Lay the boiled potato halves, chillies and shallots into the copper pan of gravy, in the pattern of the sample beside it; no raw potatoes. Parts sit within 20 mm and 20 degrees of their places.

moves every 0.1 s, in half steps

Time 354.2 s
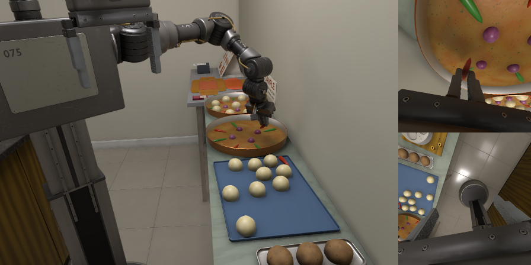C525 R467524362500600500419500441110e396448373 L564623529528588537420500560013e516521537

L482506653500476500500
L483520647500480500500
L485538641500484500500
L489554612500490498500
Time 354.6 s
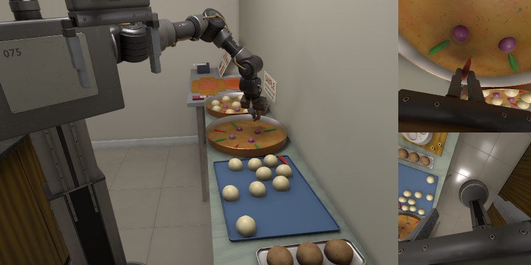C525 R467524362500600500419500441110e396448373 L561628556523589541413500549013e509518544

L493564582
L497558542
L499544516
L498528502
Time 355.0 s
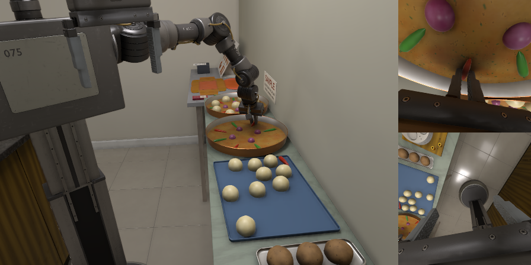C525 R467524362500600500419500441110e396448373 L560638564523588541412500548013e513522540

L498518498500500500513e523506479
L498510498500500500500e519502483
Le513500487
hold
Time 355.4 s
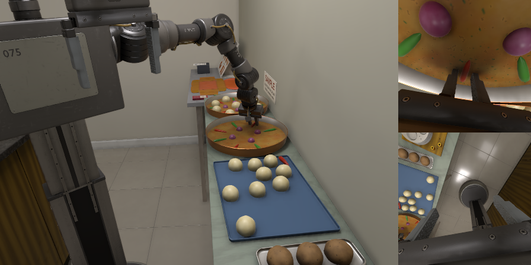C525 R467524362500600500419500441110e396448373 L560640564523588541412500548026e516522537

hold
hold
hold
hold
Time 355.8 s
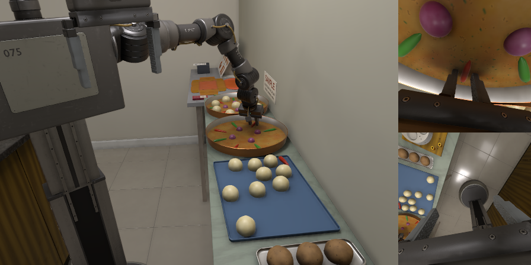C525 R467524362500600500419500441110e396448373 L560640564523588541412500548026e516522537

hold
hold
L500498500
L498498500
L498498500
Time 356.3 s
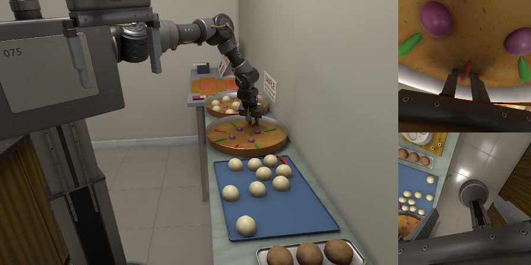C525 R467524362500600500419500441110e396448373 L560640564523588541412500548026e516522537

hold
hold
L500484500
L498466496
